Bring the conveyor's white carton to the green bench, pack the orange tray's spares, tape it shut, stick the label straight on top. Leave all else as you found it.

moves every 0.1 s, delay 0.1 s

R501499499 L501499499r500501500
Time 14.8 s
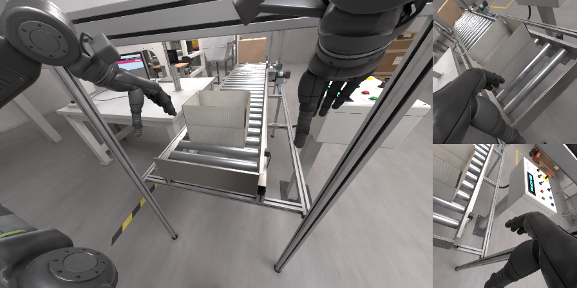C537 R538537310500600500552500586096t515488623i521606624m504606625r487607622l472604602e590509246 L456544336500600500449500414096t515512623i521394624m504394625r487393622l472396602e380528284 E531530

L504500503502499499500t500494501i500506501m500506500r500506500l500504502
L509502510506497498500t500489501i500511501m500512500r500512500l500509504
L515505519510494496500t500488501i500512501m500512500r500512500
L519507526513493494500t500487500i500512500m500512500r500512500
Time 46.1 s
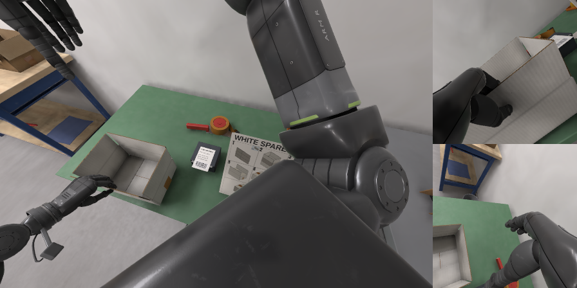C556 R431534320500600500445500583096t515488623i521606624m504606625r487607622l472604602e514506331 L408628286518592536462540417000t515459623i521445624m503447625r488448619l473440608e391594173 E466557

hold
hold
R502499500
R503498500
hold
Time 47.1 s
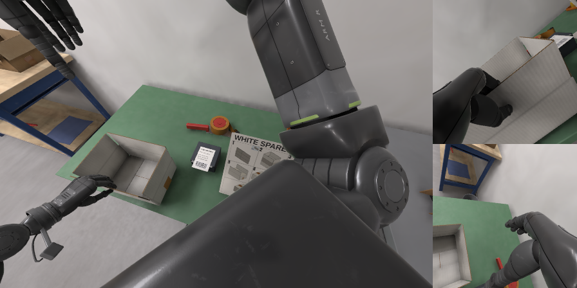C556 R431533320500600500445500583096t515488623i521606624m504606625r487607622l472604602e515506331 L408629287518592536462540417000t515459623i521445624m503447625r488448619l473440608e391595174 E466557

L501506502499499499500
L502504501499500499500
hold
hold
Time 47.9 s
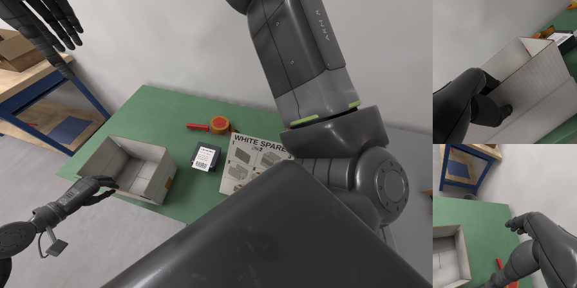C556 R431533320500600500445500583096t515488623i521606624m504606625r487607622l472604602e515506331 L408631287519592534464539416000t515459623i521445625m503447625r488448619l473440608e392596175 E466557

Li499498500m500499500l500498500
Lt500501500i499498500m500498500r500499499l500497500
Lt500502500i500498500m500498500r500498499l500497500
Lt500506500i500494500m500493500r500495500l500494500
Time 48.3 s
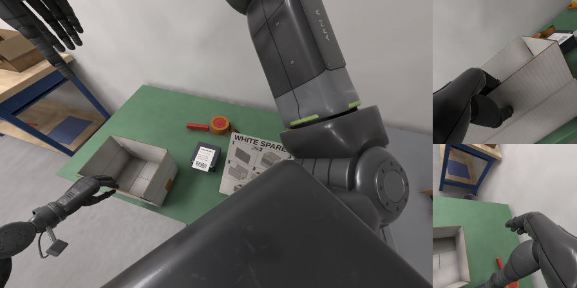C556 R431533320500600500445500583096t515488623i521606624m504606625r487607622l472604602e515506331 L408631287519592535464539416002t515461624i521443625m503445625r488446620l473439608e392596174 E466557

Lt499514500i500488500m500488500r500488501l500489501
Lt500517501i500484501m500487500r500483502l500485501
L501499500m500487500r500485502
Li500495500l500495500
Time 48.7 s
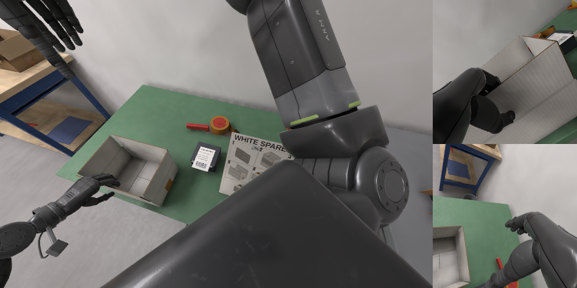C556 R431533320500600500445500583096t515488623i521606624m504606625r487607622l472604602e515506331 L408631287519592535464540416026t515474624i521431625m503434625r488434620l473427609e392596174 E466557

Lm501495500l500501500
Ll500501500
hold
L501496500
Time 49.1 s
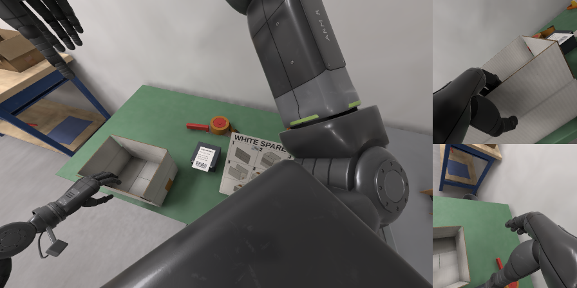C556 R431533320500600500445500583096t515488623i521606624m504606625r487607622l472604602e515506331 L408631287519592535464540416039t515480625i521426625m504425625r488426621l473423609e392596174 E466557

L500481497
L499463495
R502499500 L499453493
L500453493
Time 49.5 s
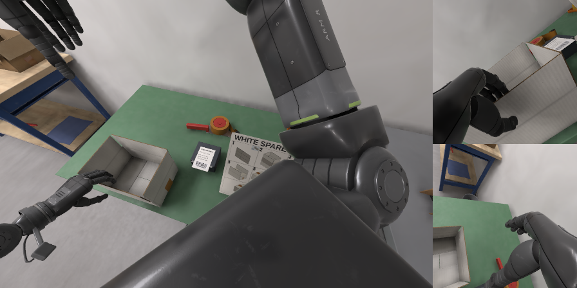C556 R431533320500600500445500583096t515488623i521606624m504606625r487607622l472604602e515506331 L407622286519592535464540416040t515480625i521426625m504425625r488426621l473423609e390593173 E466557

L501469495
hold
hold
hold
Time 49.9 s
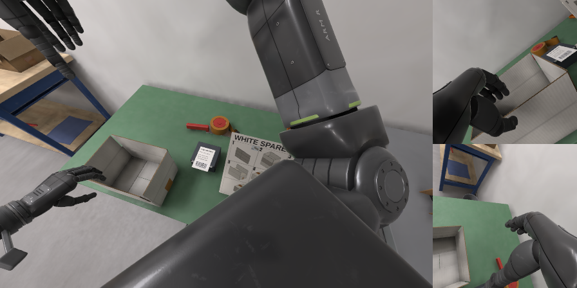C556 R431533320500600500445500583096t515488623i521606624m504606625r487607622l472604602e515506331 L407612284519592535464539416040t515480625i521426625m504425625r488426621l473423609e386585172 E466557

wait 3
R502501500498500501500
R502504499495500501500
R502507498491500502500
R502510497488500503500e506509508
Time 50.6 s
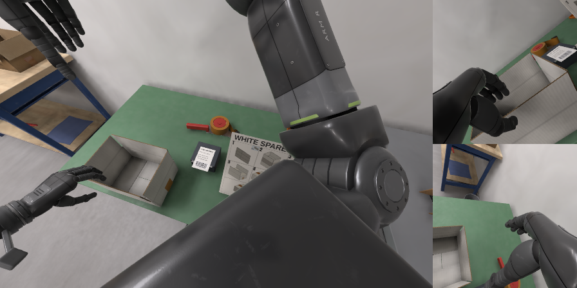C556 R431534320500600497445502583096t515488623i521606624m504606625r487607622l472604602e515507332 L407612284519592535464540416040t515480625i521426625m504425625r488426621l473423609e387586172 E466557

R503513496483501504500e509513511
R504514494479502504500e511517514
R505515493475502505500e512522517
R506514491472503506500e515525518
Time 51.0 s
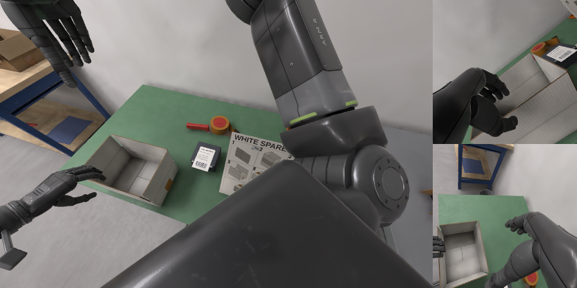C556 R431539317495597476445517582096t515488623i521606624m504606625r487607622l472604602e518512336 L407612284519592535464540416040t515480625i521426625m504425625r488426621l473423609e387585172 E466557

R507513491468505506500e519528518
R508510490464507507500e522532518
R510506491460509507500e525536518
R512501493457511506500e528539517
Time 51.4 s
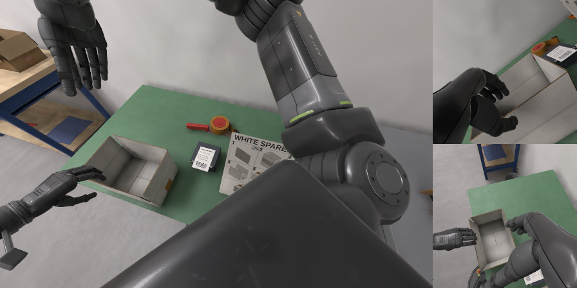C556 R433544311483574435448549569096t515488623i521606624m504606625r487607622l472604602e528526345 L407612284519592535464540416040t515480625i521426625m504425625r488426621l473423609e387585171 E466557

R513495498454513506500e531539514
R515490504451515505500e536543512
R517487513448517504500e540545508
R519483522446519502500e543543504
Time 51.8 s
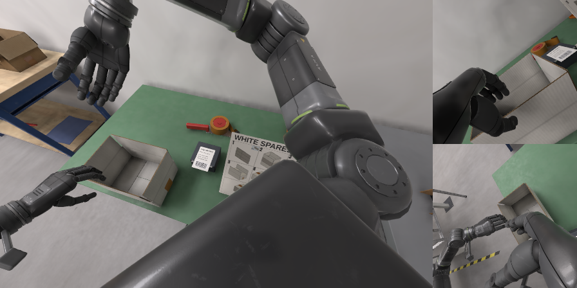C556 R436541309467529410452577542096t515488623i521606624m504606625r487607622l472604602e538538349 L407613284520592535464540416040t515480625i521426625m504425625r488426621l473423609e386586171 E466557

R521485534444521500500e546543499
R525484544442522499500e550540494
R529488556440524498500e555535488 L501497500500500501500
R533499566439524496500e557533483
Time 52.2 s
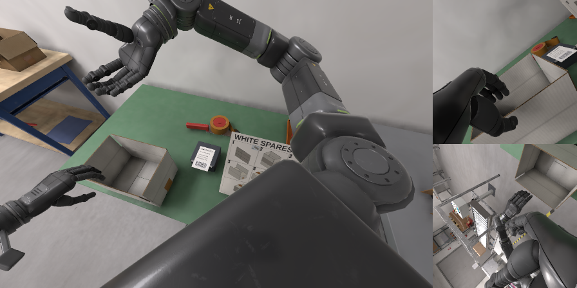C556 R443531322443463427456589490096t515488623i521606624m504606625r487607622l472604602e555554349 L407612284519592535464540416040t515480625i521426625m504425625r488426621l473423609e386585171 E466557

R538507574437525495500e556526479
R543518578437526495500e555519475
R548528579436526494500
R553536576435526494500
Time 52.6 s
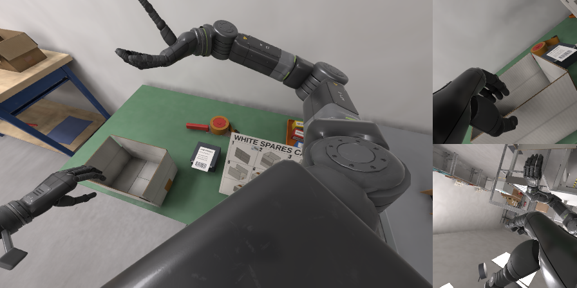C556 R458534356425435508446555436096t515488623i521606624m504606625r487607622l472604602e582566339 L407612284519592534464539416040t515480625i521426625m504425625r488426621l473423609e386585171 E466557

R556539568435525496500
R554536556436523499500
R547526543436520504500
R537513531434516510500
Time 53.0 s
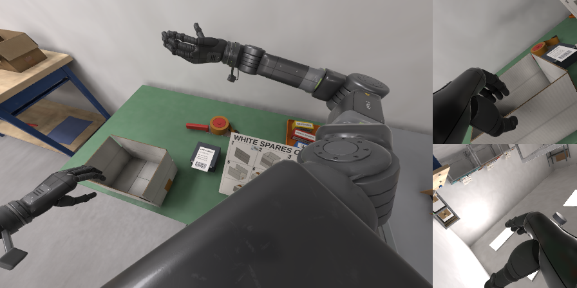C556 R477548382434470568427504431096t515488623i521606624m504606625r487607622l472604602e595564330 L407612284519592534463539416040t515480625i521426625m504425625r488426621l473423609e386585171 E466557

R525497516435512517500
R515483503436508522500e507503493
R509474493438504525500e502505497
R507471486441502526500e501504498
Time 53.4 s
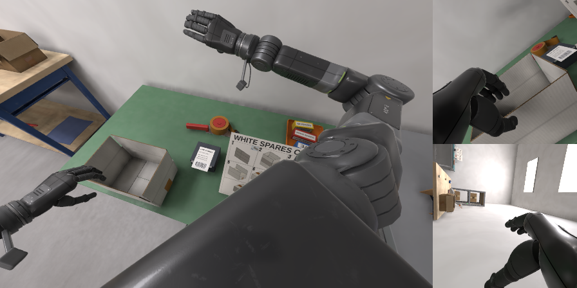C556 R489552390447529580424442470096t515488623i521606624m504606625r487607622l472604602e601562325 L407612284519592534463539416040t515480625i521426625m504425625r488426621l473423609e386585172 E466557

R509478480443501523500e503502496
R514491480445502515500e509493492
R521510483449504504500e516478487
R527528488457506492500e519463484
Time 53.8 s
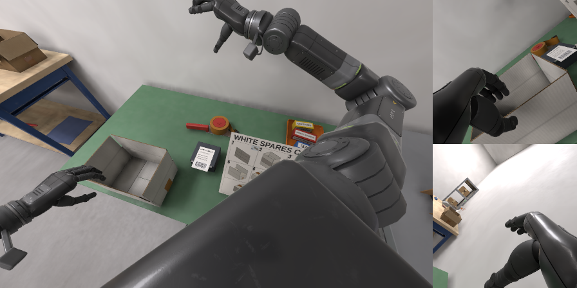C556 R493546383435562544446421529096t515488623i521606624m504606625r487607622l472604602e603562323 L407612284519592534463539416040t515480625i521426625m504425625r488426621l473423609e386585172 E466557

R532540492467508483500
R535541496475508479500e514452482
R536538497481507479500e508453484
R536533497484507479500e504454485
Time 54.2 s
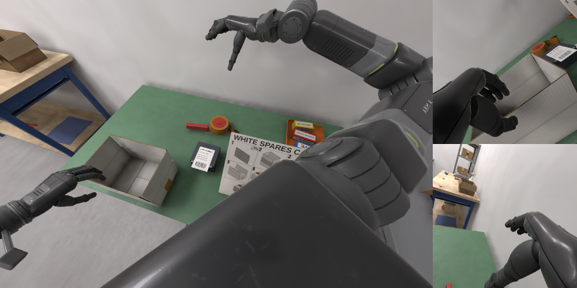C556 R505560378450585514441455567096t515488623i521606624m504606625r487607622l472604602e610546317 L407612284519592534463539416040t515480625i521426625m504425625r488426621l473423609e386585172 E466557

R536528496485507480500e500457487
R534522494486506482500e497458488
R532517493488506484500e494460489
R529513493489506485500e492463490
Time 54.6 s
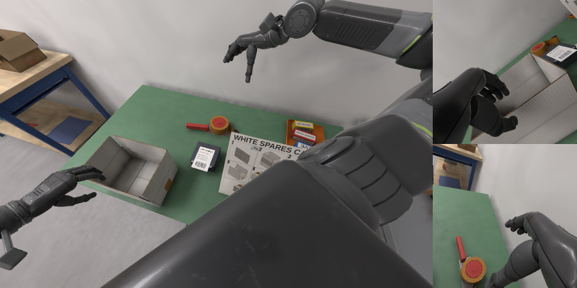C556 R520572376474597498440486578096t515488623i521606624m504606625r487607622l472604602e610529312 L407612284519592534463539416040t515480625i521426625m504425625r488426621l473423609e386585172 E466557

R526510493490505487500e491468492
R523507493491505488500e490471493
R520505493493505490500e490474493
R516504494494504491500e490479495
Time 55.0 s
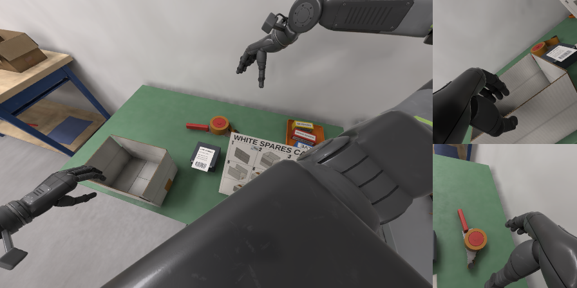C556 R531577372491599486445507583096t515488623i521606624m504606625r487607622l472604602e607516308 L407612284519592535463539416040t515480625i521426625m504425625r488426621l473423609e386585172 E466557

R513501495495503493500e491482496
R511500496495503494500e492486498
R508500497496502495500e494489498
R505500498e496493499
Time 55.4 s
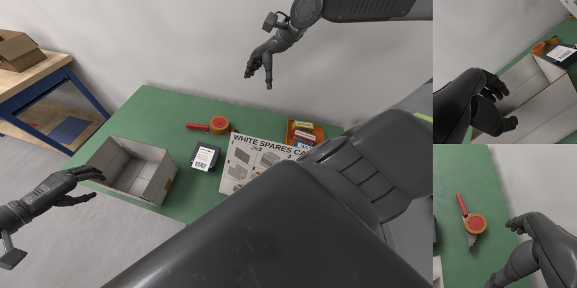C556 R538577370500598478451519585096t515488623i521606624m504606625r487607622l472604602e604509306 L407612284519592535463539416040t515480625i521426625m504425625r488426621l473423609e386585172 E466557

R502500499499500498500e498496499
hold
R500500500
hold
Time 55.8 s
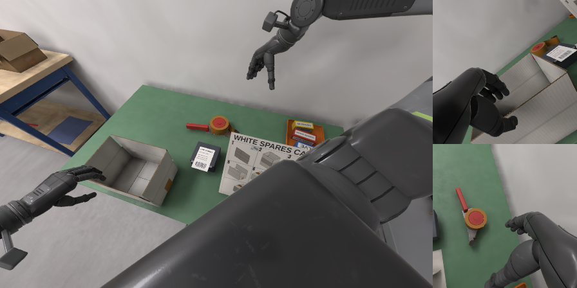C556 R539578369503597476452522585096t515488623i521606624m504606625r487607622l472604602e603507306 L407612284519592534463539416040t515480625i521426625m504425625r488426621l473423609e386585172 E466557

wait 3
R498499500
R497500500
R497500501
hold
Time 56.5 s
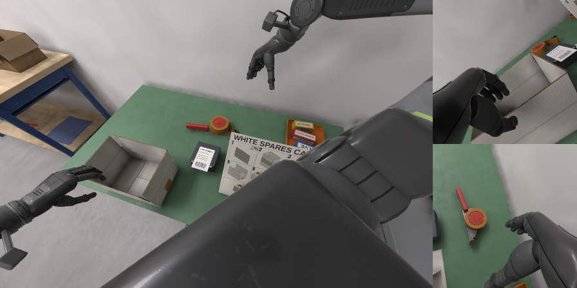C556 R539578369503597476452522585096t515488623i521606624m504606625r487607622l472604602e602507306 L407612284519592535463539416040t515480625i521426625m504425625r488426621l473423609e386585172 E466557

hold
hold
R511505502500503500500t500502501i500498501m500497500r500497500l500498501 L490494496500496500500
R524511505500506500500t500508501i500492501m500492500r500492500l500494503 L479489492499492500500
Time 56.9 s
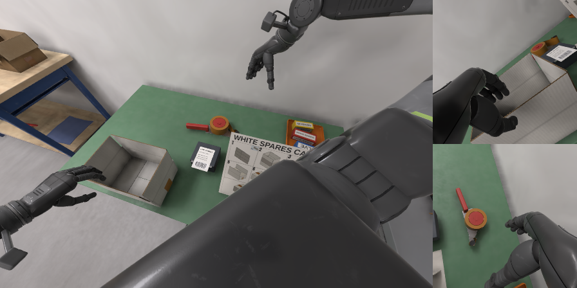C556 R539578369503597476452522585096t515488623i521606624m504606625r487607622l472604602e602507306 L406612284519592535464539415040t515480625i521426625m504425625r488426621l473423609e386585172 E466557

R538517507500509500500t500511501i500489501m500488500r500488500l500492504 L468482488499488501500
R545520509500510500500t500512500i500487500m500488500r500488500e511505487 L462479486499486501500
R549522510500511500500t500512500i500489500m500488500r500488500l501496502e509503487 L459477484499485501500e502470479
R550523510500512500500t500505500i500499500m500497500r500494500l501494503 L457478484498485501500e507487482
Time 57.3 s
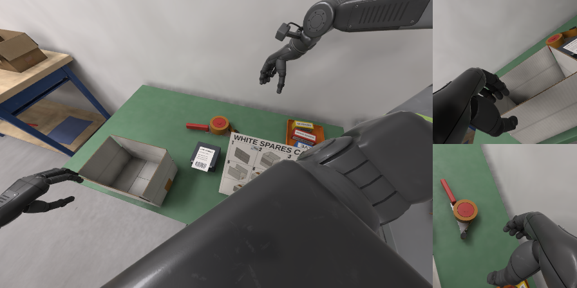C556 R554585372500597476462522590076t515501624i521591625m504593625r488593622l472596606e606509302 L393605279512592536478538410040t515480625i521426625m504425625r488426621l473423609e384575165 E466557

R550523510500512499500t500512500i500494500m500496500r500493500l500490503 L457478485498485501500e509500487
R550523511500511499500t500503500i500498500r500498500l500499500 L456478485498484501500e509505490
R550523511500511499500t500504500i500496500m500495500r500496500l500501500 L456478485499484501500e507505494
R549523511500511499500t500503500i500498500m500499500r500498500l500499499 L457478485498484501500
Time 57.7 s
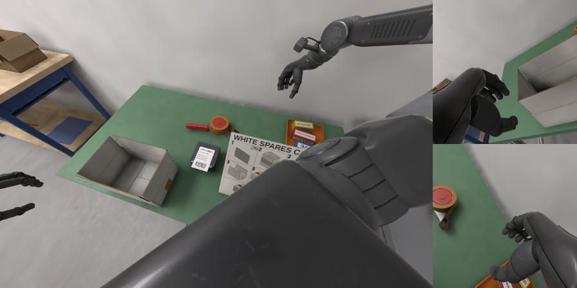C556 R576595377495597476479522595062t515510624i521586626m504587625r488586622l473589609e610513299 L375595272503593536499536407040t515480625i521426625m504425625r488426622l473423609e388573159 E466557

R549523510500512499500t501518498i500491499m500496499 L457478485498484501500
R549523510500512500500t500499500i500499500m500498500l500499500 L457477485498484501500
R550523510500512500500i500501500m500498500l499500500 L462481487499486501500
R549523511500511499500t499490501 L470485490499489501500
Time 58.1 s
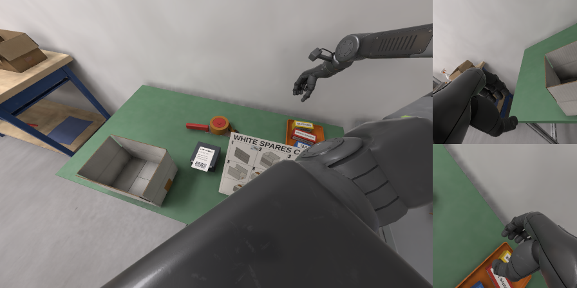C556 R593603380492597477492523597051t516517624i521582625m504584625r488584622l473587609e612516299 L360588267495594534516535408040t515480625i521426625m504425625r488426621l473423609e389573158 E466557

R550523511500511499500l500499500 L482491495499494501500
R550523511500511499500
R548524510500512499500
R546527510500512499500i500499500
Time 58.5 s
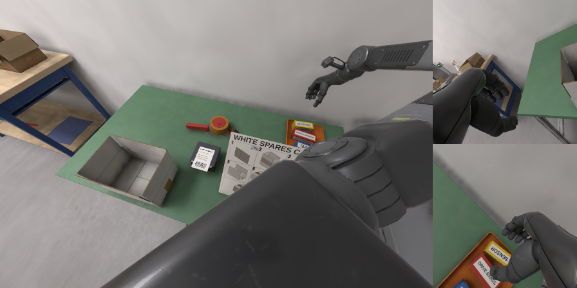C556 R613613384489597478507523597059t515510625i521584625m504584625r488584622l473586609e614525301 L354585265492594533523534409040t515480625i521426625m504425625r488426621l473423609e388572158 E466557

R538535508501509499500
R527544506501506499500
R514551503
R505553502
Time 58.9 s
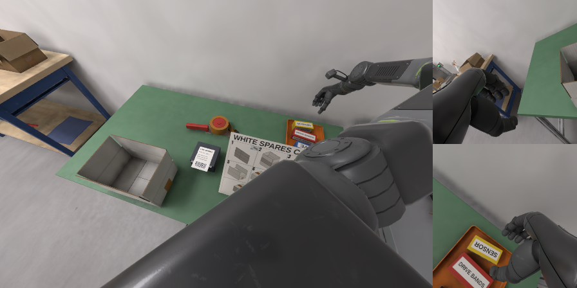C556 R627630387486597480518523596059t515510625i521583625m504584625r488584622l473586609e614539308 L354585265492594533522534409040t515480625i521426625m504425625r488426621l473423609e388572158 E466557

R499546501
R498537500
R499520500
R499508500
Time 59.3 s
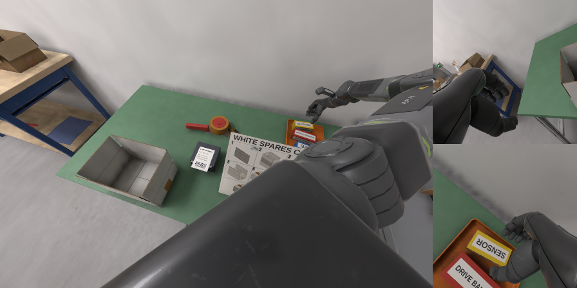C556 R627645387487597480518522596059t515510625i521583625m504584625r488584622l473586609e612547312 L354585265492594533522534409040t515480625i521426625m504425625r488426621l473423609e388572158 E466557

hold
hold
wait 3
L497501501
L496502501
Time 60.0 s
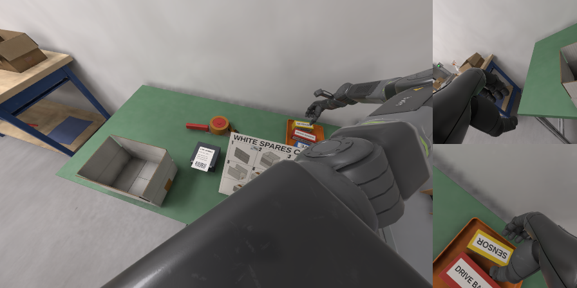C556 R627646387487597480519522596059t515510625i521583625m504584625r488584622l473586609e612548313 L354585265492594533522534409040t515480625i521426625m504425625r488426621l473423609e388572158 E466557

hold
hold
hold
R496510500502500500500i500499500r500499500l500499500
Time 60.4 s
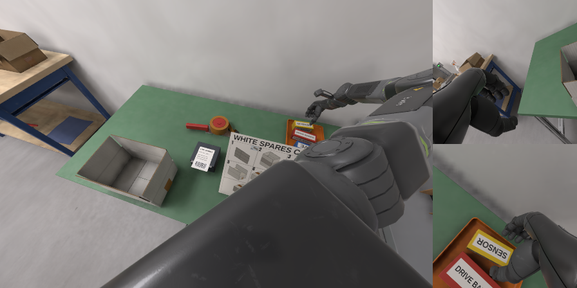C556 R627646387487597480519522596059t515510625i521583625m504584625r488584622l473586609e612548313 L353585265492594533522534409040t515480625i521426625m504425625r488426621l473423609e388572158 E466557

R493521500505499499500t500505500i500497500m500499500
R492527500505499499500t500501500i500499500
R495523500t500504500i500498500m500498500
R497520500t500499500i500501500m500499500
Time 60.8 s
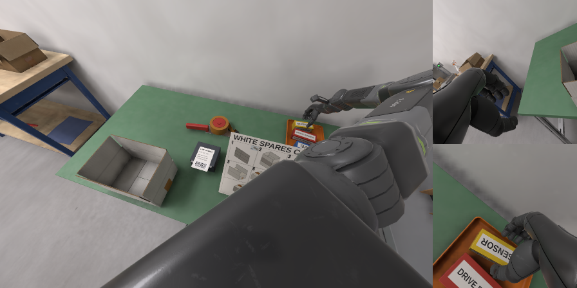C556 R625652387488598485518517597055t515512625i521581625m504583625r488583622l473585609e611551315 L353585265492594533522534409040t515480625i521426625m504425625r488426621l473423609e388572158 E466557

R499517500
R499514500
R499511500
R499506500
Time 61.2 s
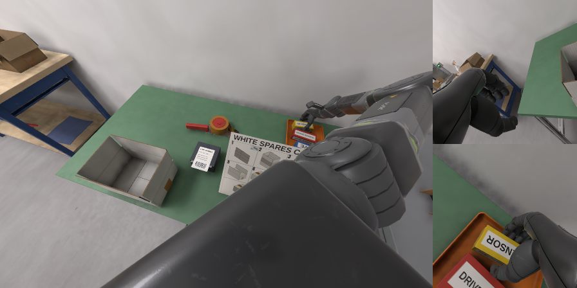C556 R625660387488598485518517597055t515512625i521582625m504582625r488583622l473585609e609556317 L353585265492594533522534409040t515480625i521426625m504425625r488426621l473423609e388572158 E466557

hold
Rm500502501
hold
Rm499503501
Rt500504499i500495500m500496500r500495500l500495500
R499500501t500505500
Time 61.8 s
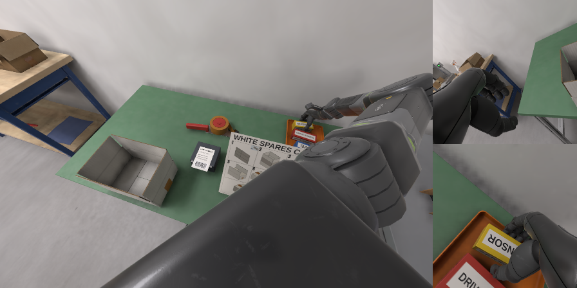C556 R625661387488598486518516597054t515512625i521582625m504581625r488582622l473585609e609557318 L353585265492594533522534409040t515480625i521426625m504425625r488426621l473423609e388572159 E466557

Ri500495500m500495500r500495500l500496500
R499498501t500504500i500495500m500502500r500495500l500496500
Rt500504500i500495500r500495500l500495500
Rt500500499i500499500m499500500r500495500l500495500
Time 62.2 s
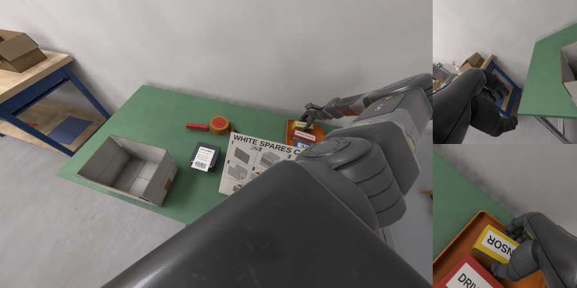C556 R625661387488598485518517597045t515517625i521576625m504577625r488576622l473579609e609557317 L353585265492594533522534409040t515480625i521426625m504425625r488426621l473423609e388572158 E466557

Rt500507499i500497500m500496500l500496500
Rt501516497i500493498m500494499
Rt501521496i500490498m500494499r500497499
hold
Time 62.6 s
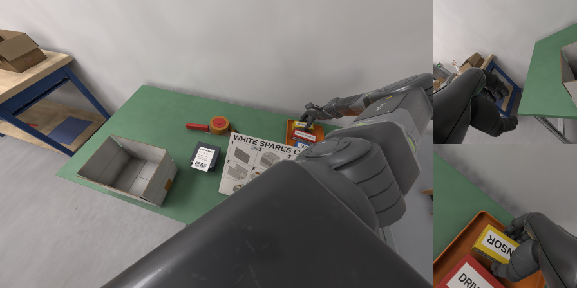C556 R625661387488598485518517597041t516519624i521575625m504575625r488574622l472573609e609557317 L353585265492594533522534409040t515480625i521426625m504425625r488426621l473423609e388572158 E466557

Rt501519496i500488498m500494499r500496499l500498500
R499497500r500497499
R499488500t500519496
R499475500
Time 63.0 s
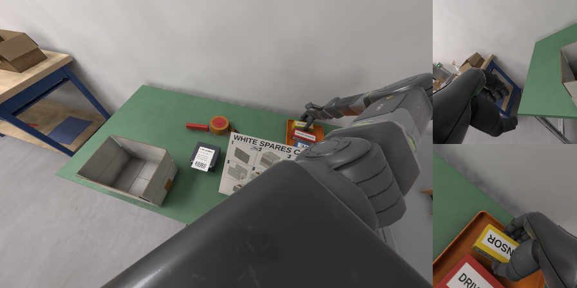C556 R625660387488598485518517597040t516519624i521575625m504574625r487573621l472571609e609556317 L353585265492594533522534409040t515480625i521426625m504425625r488426621l473423609e388572158 E466557

R499461501
R499451500
R499443500
R499439499
